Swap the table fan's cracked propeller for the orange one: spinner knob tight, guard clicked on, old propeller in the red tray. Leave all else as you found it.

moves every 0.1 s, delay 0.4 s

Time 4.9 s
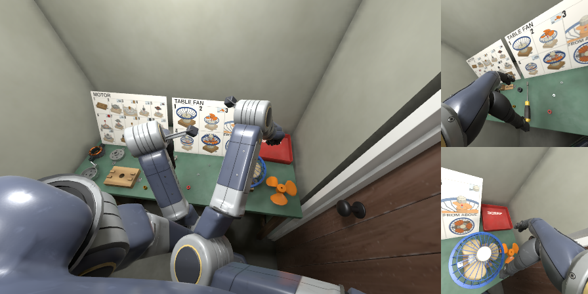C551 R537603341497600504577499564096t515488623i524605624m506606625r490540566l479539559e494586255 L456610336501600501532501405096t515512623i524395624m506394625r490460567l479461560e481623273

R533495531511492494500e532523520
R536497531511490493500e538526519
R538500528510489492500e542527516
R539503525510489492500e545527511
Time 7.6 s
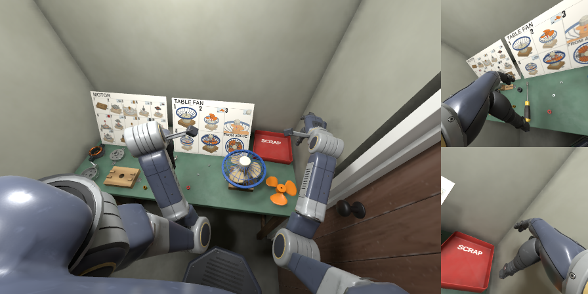C551 R588617371510589545531454583096t515488623i524605624m506606625r490540566l479539559e551621262 L456610336501600501532501405096t515512623i524395624m506394625r490460566l479461560e481623273

L547505504500513500500t500488500i500511500m500512500
L550506505500514500500t500493500i500505500m500511500
L551506506500515500500t500494500i500505500m500505500
L551506505500515500500t500499500i500501500m501500500
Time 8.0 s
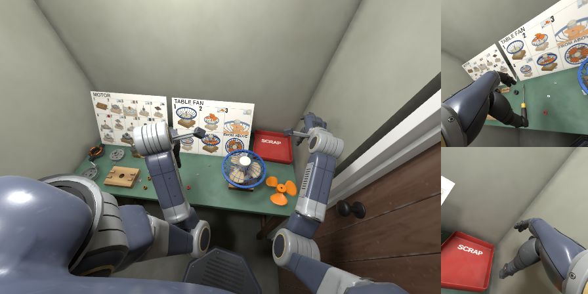C551 R588617371510589545531454583096t515488623i524605624m506606625r490540566l479539559e551621262 L464611337501600501525501403083t515503624i524407626m506403625r490460566l479461560e480624271

L551506505500515499500t500488500i500506500m500504500r500500499l500499499
L551506505500515499500t500497500i500501500m500503500r500499500l500499500e513495499
L551506505500515500500t500488499i499506499m500507499r500500499l500500499
L551506505501515500500t500503500i500498500m500499500r500500501l501500501
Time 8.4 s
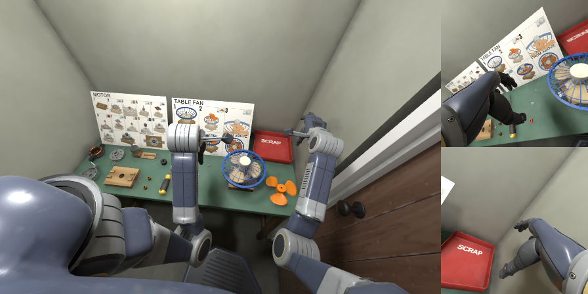C551 R588617371510589545531454583096t515488623i524605624m506606625r490540566l479539559e551621262 L486614340500600500503500400065t515494624i524415625m506414625r490460566l479461560e481624267

L548508505501516499500m500499500
L539515504500517499500
L529520503500516499500
L517520501500513500500r500500499
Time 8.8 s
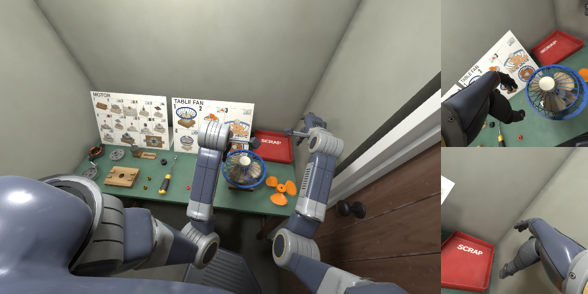C551 R588617371510589545531454583096t515488623i524605624m506606625r490540566l479539559e550621262 L509617343500600500480500402052t515485624i523419625m506418625r490460566l478461559e486622267

L508515500500509500500
L502508500501505499500
hold
hold
